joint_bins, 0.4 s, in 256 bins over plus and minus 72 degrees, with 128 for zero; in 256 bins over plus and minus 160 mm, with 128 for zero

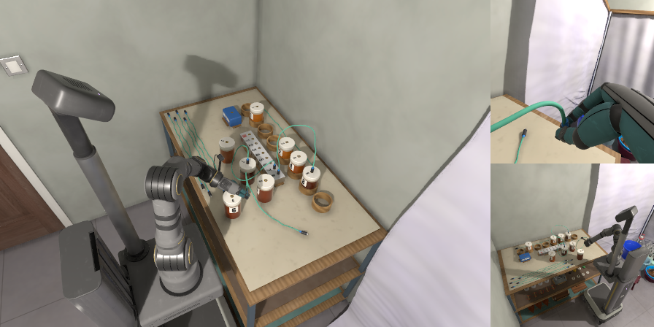R joints -65 9 -8 127 119 -81 -3, 378 145 251, 65 -13 -75, 15 -95 29, 2, tips 14 29 105, 13 48 106, 5 38 53. Torso joints 567. Base. Camera 59 -500 1187, 30 61 -73, 90 -43 0

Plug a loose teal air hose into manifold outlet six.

117 143 127 118 136 140 147 0 127 128 128 128 128 128 128 128 128 128 128 128 128
